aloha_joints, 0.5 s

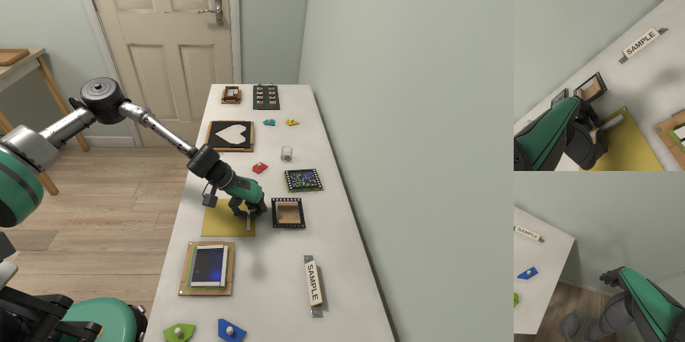R joints 127 35 -71 98 73 -103 64, 572 -98 1044, 0 -1 -100, 99 -11 0, 96, tips 15 -12 123, 21 106 124, 4 106 125, -13 107 122, -28 104 102. L joints -34 111 46 101 71 -53 53, 623 384 803, 0 0 -100, -97 -26 0, 0, tips 18 -35 106, 19 -55 108, 6 -43 73, -10 -40 65, -21 -39 59. Torso joints 103. Base. Camera 730 -74 1410, -14 72 -68, 98 20 1
[-0.602, 1.934, 0.811, 1.762, 1.234, -0.931, 0.931, 0.00, 0.018, -0.035, 0.106, 0.019, -0.055, 0.108, 0.006, -0.043, 0.073, -0.010, -0.040, 0.065, -0.021, -0.039, 0.059, 2.214, 0.606, -1.231, 1.711, 1.280, -1.806, 1.108, 1.00, 0.015, -0.012, 0.123, 0.021, 0.106, 0.124, 0.004, 0.106, 0.125, -0.013, 0.107, 0.122, -0.028, 0.104, 0.102, 0.103, 0.000, 0.000, 0.000]

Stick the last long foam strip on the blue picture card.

[-0.568, 1.927, 0.819, 1.794, 1.242, -0.972, 0.938, 0.00, 0.018, -0.037, 0.105, 0.020, -0.052, 0.106, 0.006, -0.043, 0.067, -0.010, -0.040, 0.061, -0.021, -0.040, 0.054, 2.214, 0.607, -1.230, 1.712, 1.281, -1.807, 1.109, 1.00, 0.015, -0.012, 0.123, 0.021, 0.106, 0.124, 0.004, 0.106, 0.125, -0.013, 0.107, 0.122, -0.028, 0.104, 0.102, 0.103, 0.000, 0.000, 0.000]
